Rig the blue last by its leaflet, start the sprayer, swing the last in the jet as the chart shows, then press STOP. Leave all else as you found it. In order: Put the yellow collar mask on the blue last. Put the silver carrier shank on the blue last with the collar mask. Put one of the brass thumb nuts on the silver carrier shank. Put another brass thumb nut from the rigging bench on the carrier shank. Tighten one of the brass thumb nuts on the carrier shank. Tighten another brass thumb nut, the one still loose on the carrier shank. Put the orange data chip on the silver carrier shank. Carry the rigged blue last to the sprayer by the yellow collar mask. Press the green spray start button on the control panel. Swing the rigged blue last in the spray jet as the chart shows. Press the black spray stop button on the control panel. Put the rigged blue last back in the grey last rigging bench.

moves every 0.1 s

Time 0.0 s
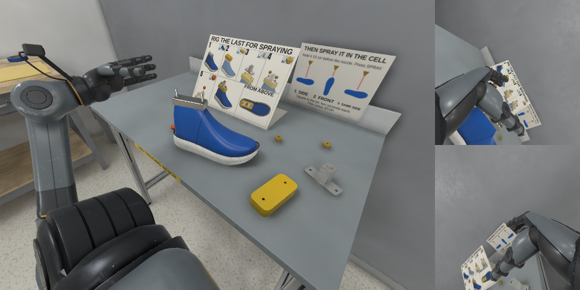C540 R594546280454498589588482545096t517487622i529606624m506607625r482607621e581606158 L456536366598488515514486402096t517513622i529394624m506393625r482393621e420612282 E550540

hold
R500498500 L500498500
R500494500e500494500 L500494500e500494500
R500488500e499488499 L500489500e501488499
R500483500e499482499 L500483500e501483499
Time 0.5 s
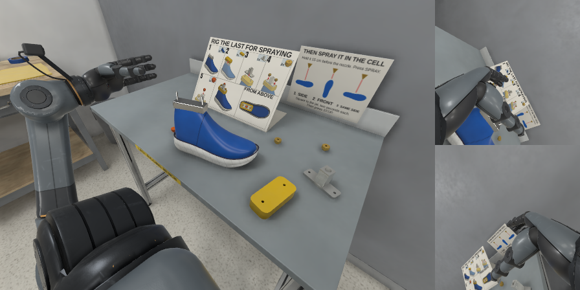C540 R594546280454498589588482545096t517487622i529606624m506607625r482607621e582607158 L456536366598488515514486402096t517513622i529394624m506393625r482393621e420612282 E550540

R500479500e500480500 L500479499e500479500
R500474500e502477501 L500474500e498476502
R500472500e504476502 L500472500e496474503
R499475500e502478501 L500475500e498477502
R500479500e500479500 L500478500e500479500
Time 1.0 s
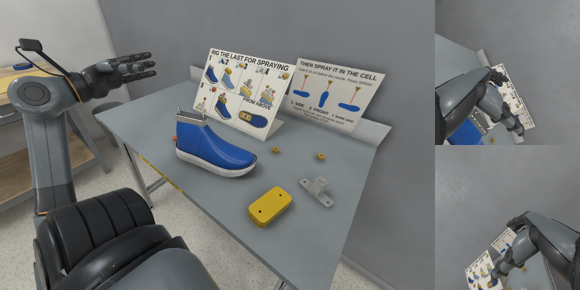C540 R594544280454498589588482545096t517487622i529606624m506607625r482607621e583607158 L456535366598488515514486402096t517513622i529394624m506393625r482393621e419612283 E550540

R500479500e499479499 L500479500e500479500
R500479500e500479500 L500479500e500479499
R500480499e499480499 L500480500e501480499
R500480500e499480499 L500480500e501480500
R500479500e500479500 L500479500e500479500
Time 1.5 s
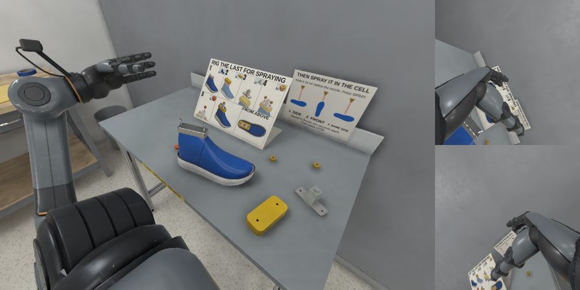C540 R594544280454498589588482545096t517487622i529606624m506607625r482607621e583607158 L456535366598488515514486402096t517513622i529394624m506393625r482393621e419612283 E550540

R500479500e500479500 L500479500e500479500
R500480500e500479500 L500480500e500480500
R500480500e500480500 L500480499e500480500
R500481500e499480500 L500481499e501481499
R500480500e499480500 L500480500e500480500
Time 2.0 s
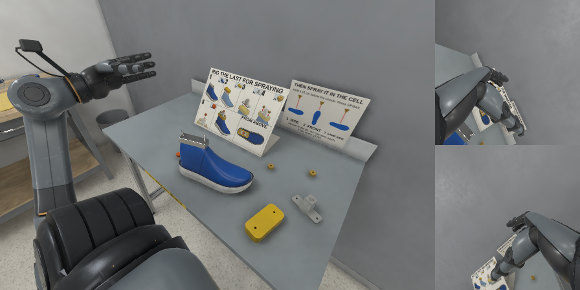C540 R594544280454498589588482545096t517487622i529606624m506607625r482607621e583607158 L456535366598488515514486402096t517513622i529394624m506393625r482393621e419612283 E550540

R500479500e500479500 L500479500e500479500
R500479500e500479500 L500479500e500479500
R500482500e498480498 L500482500e502481498
R500487500e496482497 L500487500e504484497
R500493499e497490498 L500493500e503491498
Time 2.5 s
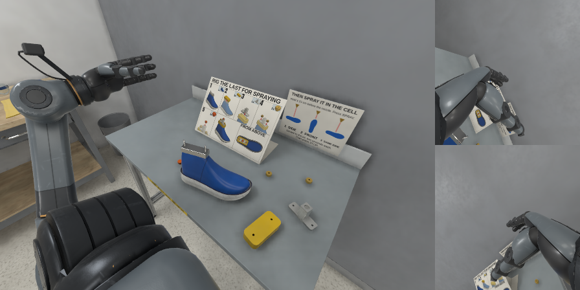C540 R594546280454498589588482545096t517487622i529606624m506607625r482607621e582607158 L456537366598488515514486402096t517513622i529394624m506393625r482393621e420612282 E550540

Re499497499
R500499500
hold
hold
hold
B500500498
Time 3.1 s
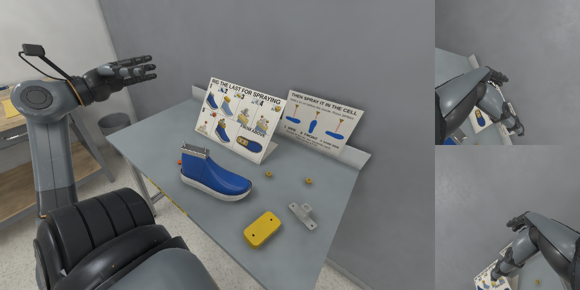C540 R594546280454498589588482545096t517487622i529606624m506607625r482607621e582606157 L456536366598488515514486402096t517513622i529394624m506393625r482393621e420612282 E550540

B500500493
B500500484
B500500473
R501500499 L502499500 B500500464
B500500456
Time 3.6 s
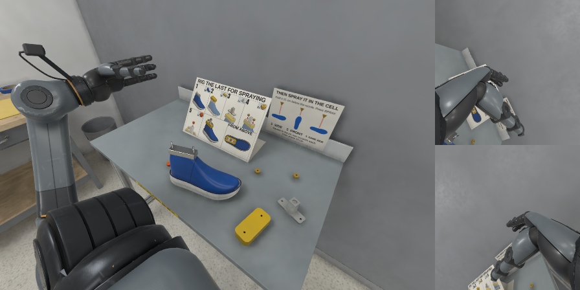C540 R594546280454498589588482545096t517487622i529606624m506607625r482607621e583606159 L456536366598488515514486402096t517513622i529394624m506393625r482393621e419612281 E550540

R501500499 B500500449
B500500442
B500500436
L501500500 B500500431
R501500499 B500500426
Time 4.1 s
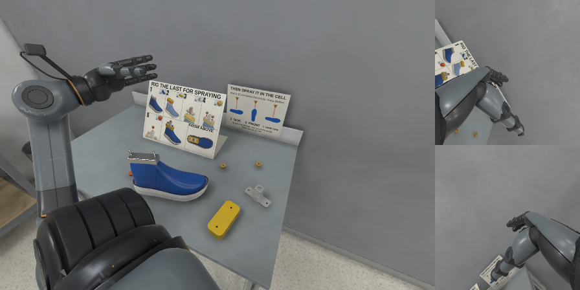C540 R594546280454498589588482545096t517487622i529606624m506607625r482607621e583606160 L456536366598488515514486402096t517513622i529394624m506393625r482393621e419612281 E550540

B500500422
B500500419
B500500417
B500500416
B500500417
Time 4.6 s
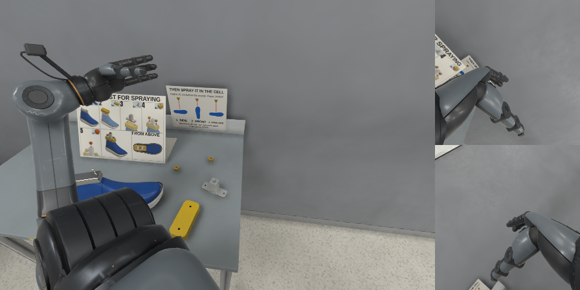C540 R594546279454498589588482545096t517487622i529606624m506607625r482607621e583606160 L456536366598488515514487402096t517513622i529394623m506393625r482393621e418612280 E550540

B500500418
B500500421
B500500424
B500500429
B500500434
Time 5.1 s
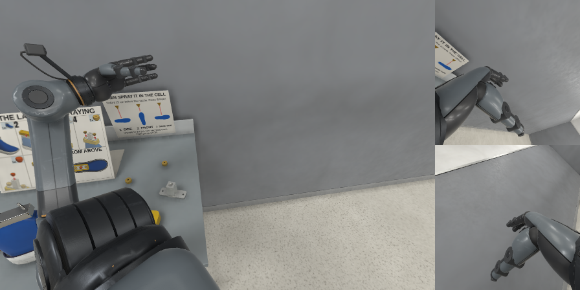C540 R594546279454498589588482545096t517487622i529606624m506607625r482607621e583606159 L456536366598488515514487402096t517513622i529394623m506393625r482393621e419612281 E550540

B500500440
B500500447
R499499500 B500500455
L499500499 B500500464
B500500472
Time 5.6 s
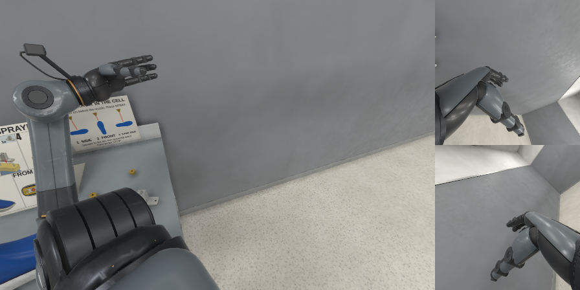C540 R594546279454498589588482545096t517487622i529606624m506607625r482607621e582606158 L456536366598488515514487402096t517513622i529394624m506393625r482393621e420612282 E550540

R499500501 B500500481
L499500500 B500500490
L498500500 B497500497
B489500501
B477500501
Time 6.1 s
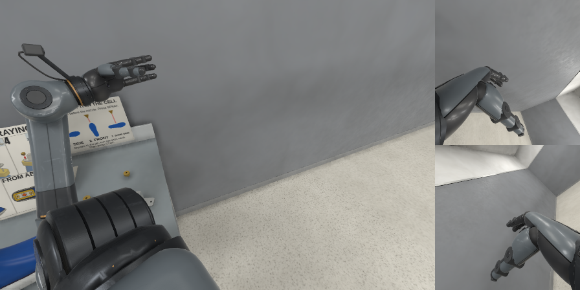C541 R594546280454498589588482545096t517487622i529606623m506607625r482607621e581606157 L456537366598489515514486402096t517513622i529394624m506393625r482393621e420611282 E550540

B464500501
B454500500
B446500500
B440500500
R500500500 B436500501
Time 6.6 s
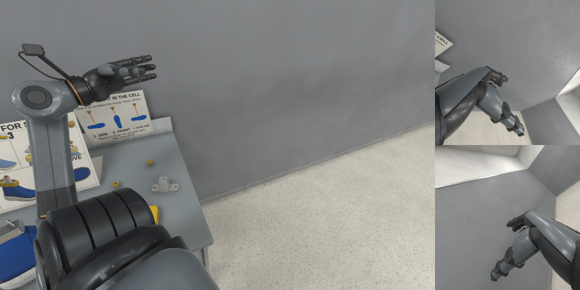C541 R594546280454498589588482545096t517487622i529606623m506607625r482607621e584606159 L456536366598488515514486402096t517513622i529394624m506393625r482393621e423612284 E550540

B435500501
B437500500
B441500500
B448500500
B457500500
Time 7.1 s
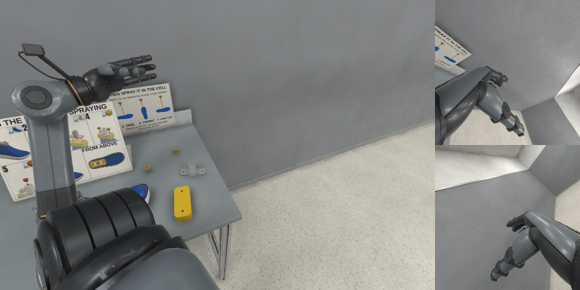C540 R594546280454498589588481544096t517487622i529606623m506607625r482607621e584606160 L456536366598488515514487402096t517513622i529394624m506393625r482393621e423612284 E550540

B467500500
B479500500
hold
B499500504
B501500510
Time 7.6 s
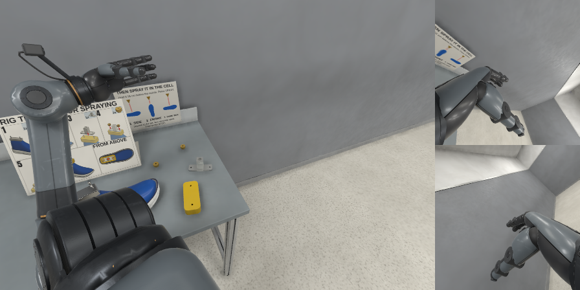C540 R594546280454498589588482544096t517487622i529606623m506607625r482607621e581606157 L456536366598488515514486402096t517513622i529394624m506393625r482393621e420612282 E550540

B500500519
L498499499 B500500526
R496498499 L496499498 B500500533
B500500540
R501501502 B500500546
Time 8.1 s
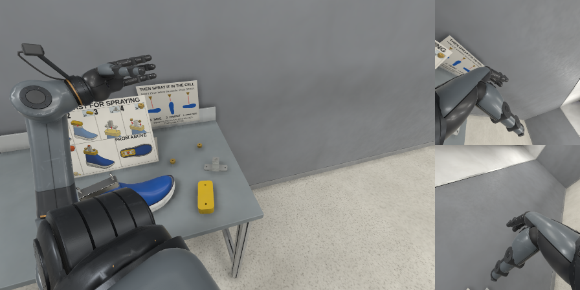C540 R594546280454498589588482545096t517487622i529606623m506607625r482607621e581606156 L456536366598488515514487402096t517513622i529394624m506393625r482393621e422612284 E550540

B500500552
L499500500 B500500557
B500500563
B500500567
B500500572
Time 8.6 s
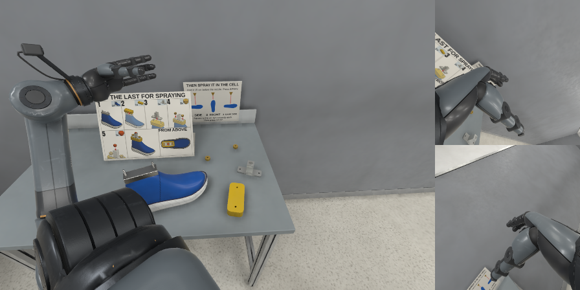C540 R594546280454498589588482545096t517487622i529606623m506607625r482607621e580606155 L455536366598488515514486402096t517513622i529394623m506393625r482393621e422612284 E550540

L500500500 B500500576
R500500500 B500500579
B500500582
R499499500 B500500584
B500500586
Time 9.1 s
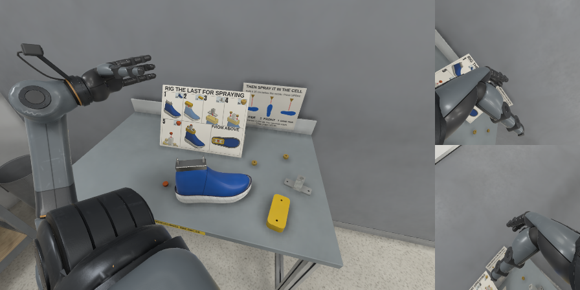C540 R594546280454498589588482545096t517487622i529606623m506607625r482607621e580606155 L455536366598488515514486402096t517513622i529394623m506393625r482393621e422612284 E550540

B500500586
R500500500 B500500586
B500500585
B500500584
B500500582
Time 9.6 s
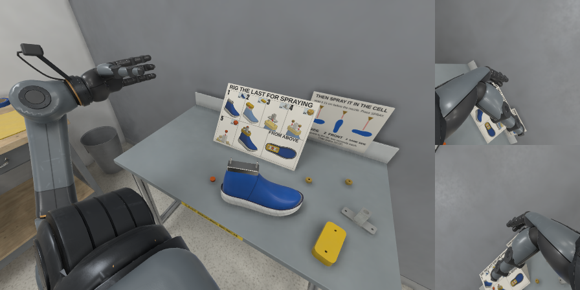C540 R594546280454498589588482545096t517487622i529606623m506607625r482607621e580606155 L455536366598488515514486402096t517513622i529394624m506393625r482393621e422612284 E550540

B500500580
B500500576
B500500572
B500500568
B500500563
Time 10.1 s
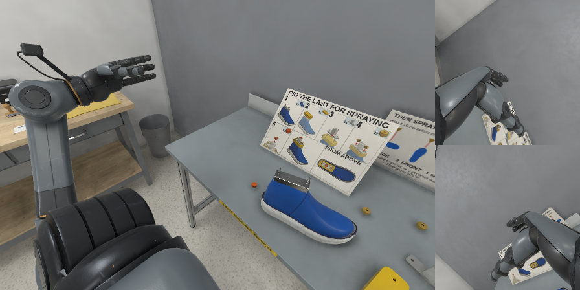C540 R594546280454498589588482545096t517487622i529606623m506607625r482607621e580606156 L455536366598488515514486402096t517513622i529394623m506393625r482393621e422612284 E550540

B500500557
R500500499 B500500551
B500500545
R501500499 L501500500 B500500539
B500500532
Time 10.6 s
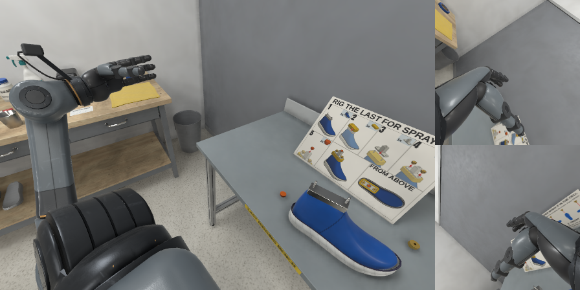C540 R594546280454498589588482545096t517487622i529606623m506607625r482607621e581606157 L455536366598488515514486402096t517513622i529394624m506393625r482393621e421612283 E550540

B500500525
L501499500 B500500517
R501500499 L502499500 B500500510
hold
hold
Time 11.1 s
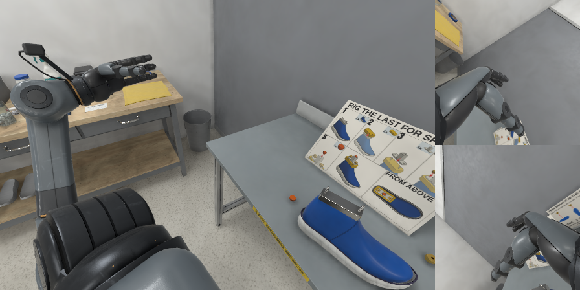C540 R594546280454498589588482545096t517487622i529606623m506607625r482607621e582606158 L456536366598488515514486402096t517513622i529394623m506393625r482393621e420611282 E550540

R500500499
hold
hold
hold
E489502
E464507
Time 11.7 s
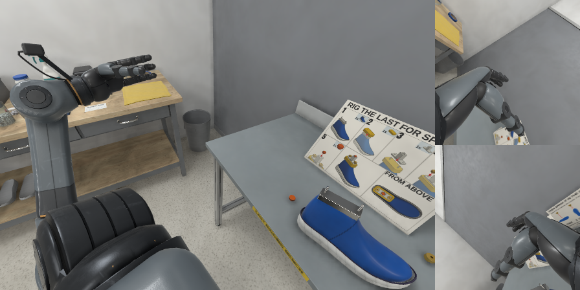C541 R593546280454498589587482545096t517487622i529606623m506607625r482607621e582606158 L455536366598488516515487402096t517513622i529394623m506393625r482393621e420611282 E549540

E431514
E398521
E375526
E365528
E370527
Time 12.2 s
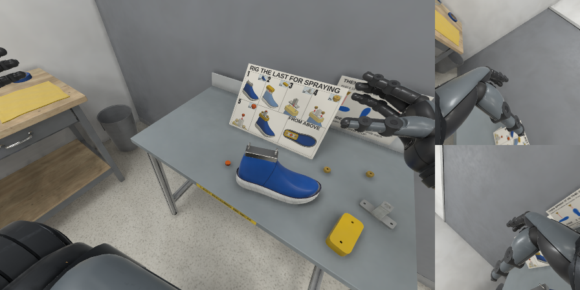C547 R555543322416498554553482583096t517487622i529606623m506607625r482607621e605604210 L392534327577488563561486422096t517513622i529394624m506393625r482393621e403609237 E520546

E390522
E422516
hold
hold
hold
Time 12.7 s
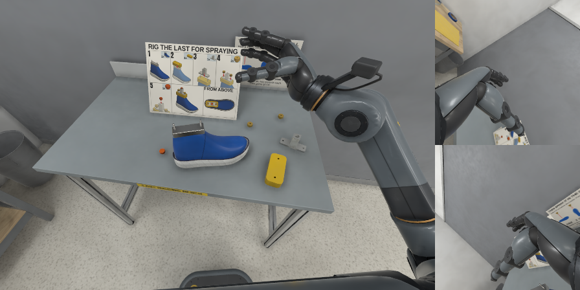C551 R513542337401498516516482597096t517487622i529606623m506607625r482607621e604602255 L362532277546488588587487453096t517513622i529394624m506393625r482393621e408607199 E496551

hold
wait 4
Rr501494501
Rr503467498
Rr505439475
Rr504444454
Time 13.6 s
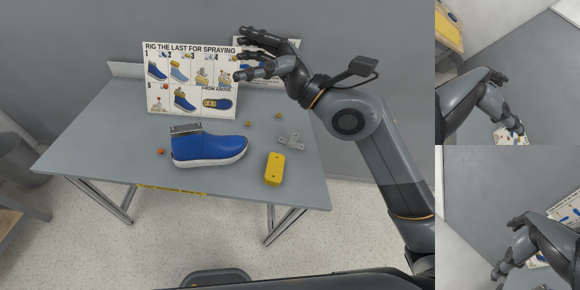C552 R512542337401498515515482597096t517487622i529606623m506607625r485573618e604602256 L361532276545488588588487454096t517513622i529394624m506393625r482393621e408607198 E496551

Rr502467450
Rr500491471
hold
Rr500500495
hold
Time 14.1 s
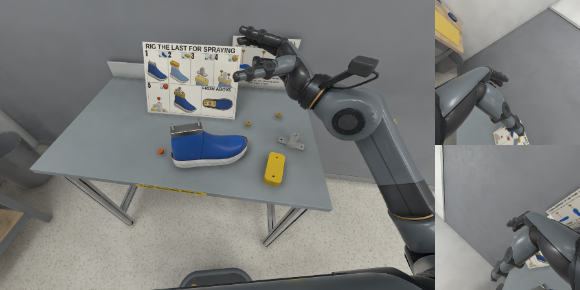C552 R512542337401498515515482597096t517487622i529606623m506607625r487540570e604602256 L361532276545488588588487454096t517513622i529394624m506393625r482393621e408607198 E496551

R500499499499499501500
R500496498498498504500
R499493497496497506500e500500501
R499491495495495509500e501498502
R499488494493493512500e501499502
